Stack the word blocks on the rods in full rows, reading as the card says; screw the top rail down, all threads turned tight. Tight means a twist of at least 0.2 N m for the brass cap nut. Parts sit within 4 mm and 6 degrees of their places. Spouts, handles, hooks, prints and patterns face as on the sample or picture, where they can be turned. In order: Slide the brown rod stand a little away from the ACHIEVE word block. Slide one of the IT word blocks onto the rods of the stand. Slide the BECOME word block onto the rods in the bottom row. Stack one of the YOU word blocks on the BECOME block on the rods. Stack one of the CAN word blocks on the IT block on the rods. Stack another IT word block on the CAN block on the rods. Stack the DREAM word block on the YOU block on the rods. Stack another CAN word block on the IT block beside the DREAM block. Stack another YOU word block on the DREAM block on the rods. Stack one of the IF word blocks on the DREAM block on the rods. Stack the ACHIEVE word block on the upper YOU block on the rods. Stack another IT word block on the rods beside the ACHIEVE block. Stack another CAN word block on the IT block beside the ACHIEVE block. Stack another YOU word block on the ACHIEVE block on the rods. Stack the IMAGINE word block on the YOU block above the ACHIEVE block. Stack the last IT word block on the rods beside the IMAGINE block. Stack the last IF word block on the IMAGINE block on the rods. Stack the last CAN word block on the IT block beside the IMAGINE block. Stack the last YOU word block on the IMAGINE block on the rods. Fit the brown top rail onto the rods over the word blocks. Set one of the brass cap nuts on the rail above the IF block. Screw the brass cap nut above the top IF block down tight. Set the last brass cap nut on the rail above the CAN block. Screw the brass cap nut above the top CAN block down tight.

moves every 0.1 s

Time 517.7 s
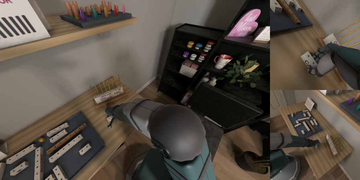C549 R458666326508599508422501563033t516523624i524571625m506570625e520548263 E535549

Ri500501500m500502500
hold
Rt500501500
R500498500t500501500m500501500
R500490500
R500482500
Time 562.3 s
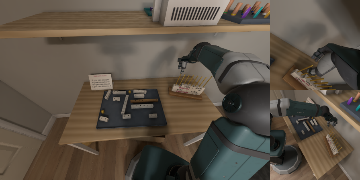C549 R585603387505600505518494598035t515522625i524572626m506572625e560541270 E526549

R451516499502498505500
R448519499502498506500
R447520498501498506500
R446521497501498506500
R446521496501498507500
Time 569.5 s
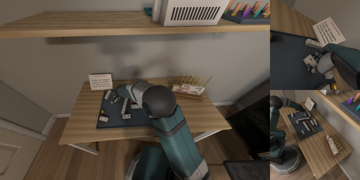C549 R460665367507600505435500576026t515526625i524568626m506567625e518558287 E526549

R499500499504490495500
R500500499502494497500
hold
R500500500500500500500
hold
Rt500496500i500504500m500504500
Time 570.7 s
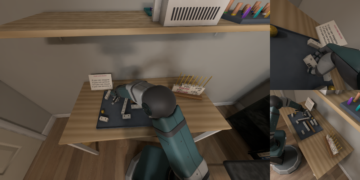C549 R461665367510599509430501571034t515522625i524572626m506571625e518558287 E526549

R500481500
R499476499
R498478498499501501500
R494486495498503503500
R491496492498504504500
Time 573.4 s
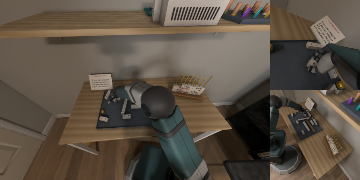C549 R457665364498600499445500583025t515527625i524565626m506568626e517558286 E526549

Rt500500499i499497500m500495500
Rm500494500
Rt501504499i500497499m500499499
Rt501509499i500495499m500499499
Rt501513497i499494498m500498498
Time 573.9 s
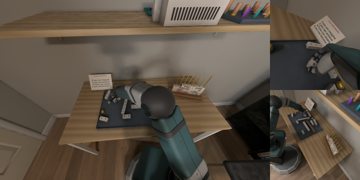C549 R457665364498600499445500583021t515526624i524562626m507563626e517558286 E526549

Rt501513497i499494498m500496498
Ri499493498m500495498
hold
Rm499495498
hold
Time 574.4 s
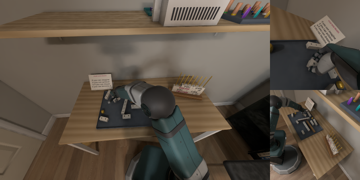C549 R457665364498600499445500583020t515528624i525562626m507564625e517558286 E526549

hold
R502491501
R505482502500501500500
R515477505500503500500
R526477509500505500500
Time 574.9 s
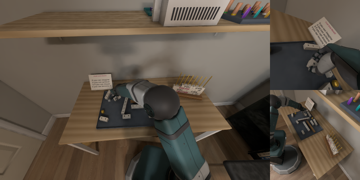C549 R459659365498600499446500584020t515528624i525562626m506564625e520555284 E526549

R537476514500507500500
R544475516500508500500
R548475517500509500500
R549475517500509500500
R550475516500509500500
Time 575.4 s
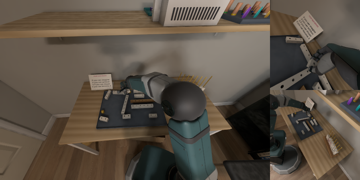C549 R481646373497600499459499591020t515528624i525562626m506564625e531548280 E526549

R550475515500509500500
R550475514500509500500
R551475514500510500500
R552475514500510500500
R551475513501509500500i498492497
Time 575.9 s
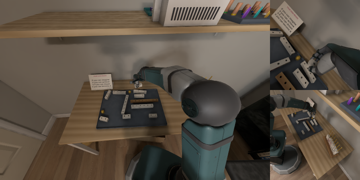C549 R506633380497600500476499597020t515528624i525562626m506564625e541543276 E526549

R551475512501509499500
R552475511500509499500
R552475510500510500500
R552475509500510500500
R552475508500510500500
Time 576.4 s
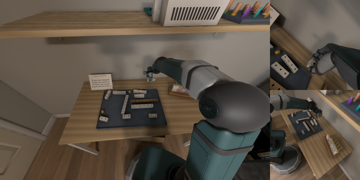C549 R532620385497600501493499600020t515528624i524562626m506563625e548541272 E526549

R552475508500509499500
R552475507500509499500
R553475507500510500500
R553475506501510500500
R552476505501509499500
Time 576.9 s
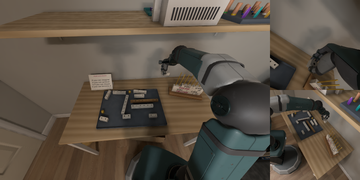C549 R558607389497600502511498599020t515528624i524562625m506563625e554541271 E526549

R550479503500508499500
R548483503500508500500
R548486503500509500500
R547489502501508500500
R542498501500507499500
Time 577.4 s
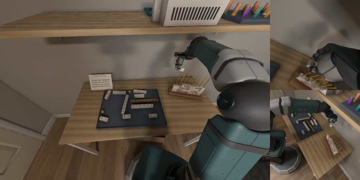C549 R583599390498600503526498597020t515528624i524562625m506563625e560542274 E526549

R533507500500505499500
R520513500500503500500
R510514500
R504510499
R502505499
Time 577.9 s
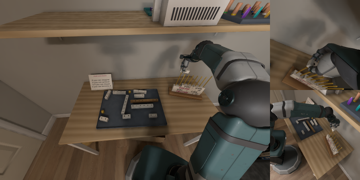C549 R592604390498600503531498595020t515528624i524562625m506563625e563543275 E526549

R501501500501500500500
hold
R500500500500500500500
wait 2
R501501501500499499500
R501502502501498498500
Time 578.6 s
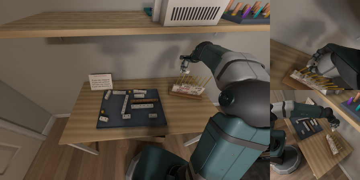C549 R592604390499600503530497595020t515528624i524562625m506563625e563543276 E526549

R501504502
R500504500
R500505499
R500505500
hold
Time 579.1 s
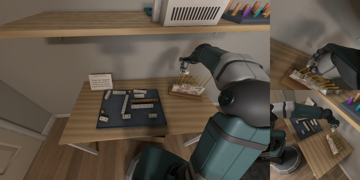C549 R593607391500600504529496596020t515528624i524562625m506563625e563543276 E526549

hold
hold
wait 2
R500504500
R500508499
R500510499
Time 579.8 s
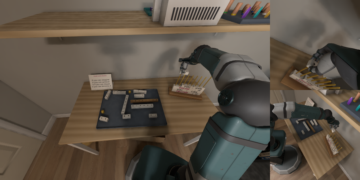C549 R592608391500600504529496596020t515528624i524562625m506563625e563544276 E526549

R500509499
R500505500
hold
hold
R500505500i499493498m500496499
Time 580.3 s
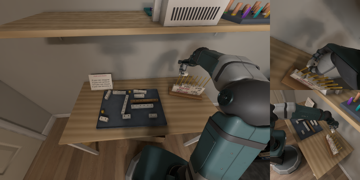C549 R592611391500600504529496596020t515528624i524562625m506563625e563544276 E526549

R500510500t501510498m500497499
R500513500500499499500t501509498i499494498
R500513500500498498500m500497499
R499512500499494496500t501508498
R498512500498490493500i499495499
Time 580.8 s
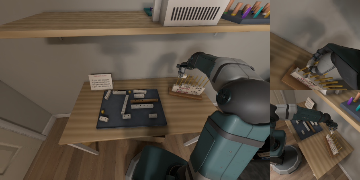C549 R592617391504600503523496597020t515527624i524562625m506563625e564544277 E526549

R497511500498487491500m500498500
R496510501498486490500
R496509501497486490500t499508499
R496512500497486490500
R496514500498488491500
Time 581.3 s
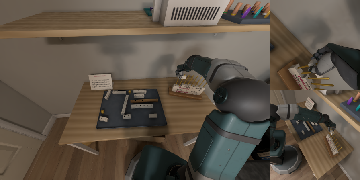C549 R592621391520598502501498600021t515527625i524563626m506562625e563545279 E526549

R497515500498491493500t500508498m500501500
R498518500498495496500
R498520501t501505499m500498499
R498522500m500497499
R499523500500500500500t501502500
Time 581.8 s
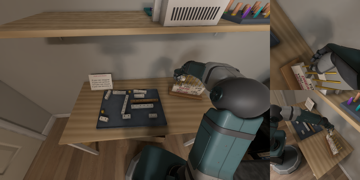C549 R591632391526597502491500600009t515535623i523557625m506561625e563547282 E526549

R500516500i500499500m500498500
Rt500502500
Ri500499500m500499500
R500500500t500502500i500498500m500499500
R500500500t500500499i501501500m500501500
R500499500t500494501i501507501m500506501
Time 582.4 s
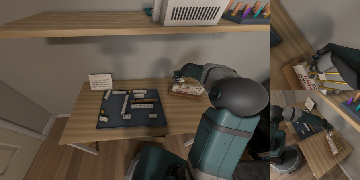C549 R591635391526597502491500600006t516536623i523556625m506560625e564548283 E526549

Rt499487501i501514501m500511501
Rt499487501i500514500m500511500
Ri500509500m500507500
hold
Rt500499500i500500501m500499500
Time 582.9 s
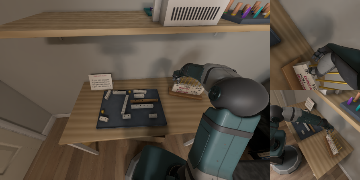C549 R591635391526597502491500600033t515523624i524571625m506571625e564548283 E526549

R500494500t500499500i500501500m500501500
R500485500
R500471500
R500459499
R500452499
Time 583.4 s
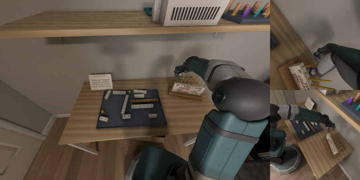C549 R591624391526597502491500600035t515522624i524571625m506572625e563545279 E526549

R500450500
R499455500499499500500
R498462499498498499500
R493473497496494497500
R485485495492488495500
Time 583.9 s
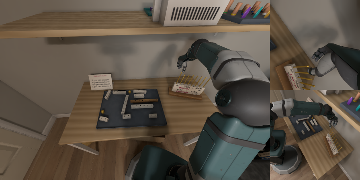C549 R589602390529596500485505599035t515522624i524572625m506572625e561543276 E526549

R476499492488481492500
R468512489484474490500
R463521486481468489500
R461525485480466489500
R461526483481465490500
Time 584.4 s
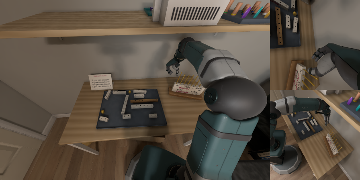C549 R572609383548587492443538573035t515522624i524572625m506572625e557545280 E526549

R461526482481464492500
R462526481481463493500
R463526481482463494500
R464526479482462496500
R465525479482462497500
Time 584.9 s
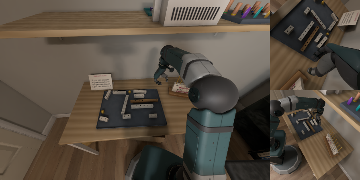C549 R555621374560580501420559514035t515522624i524572625m506572625e551548285 E526549

R466525479482463498500
R467524479482463499500
R469524479482463501500
R470524479482463502500
R471524478481463504500
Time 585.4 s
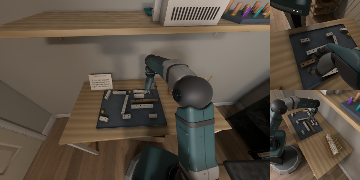C549 R536635363552584515439550438035t515522624i524572625m506572625e542553291 E526549

R471524478480463505500
R472524479480464506500
R473524480479466507500
R475522481480469508500
R478520484481472508500
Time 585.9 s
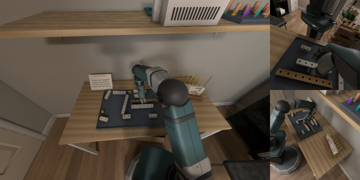C549 R522647353535593511482518403035t515522624i524572625m506572625e532561297 E526549

R483519487484478507500
R489520491489485505500
R494517495494492503500
R498512498
R500507500499499500500
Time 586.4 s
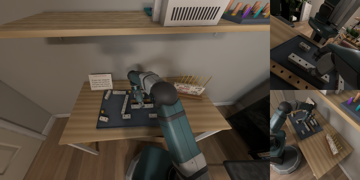C549 R515656348525597502505500400035t515522624i524572625m506572625e527568301 E526549

hold
R501500500500500500500
hold
hold
R500500500
R500502500
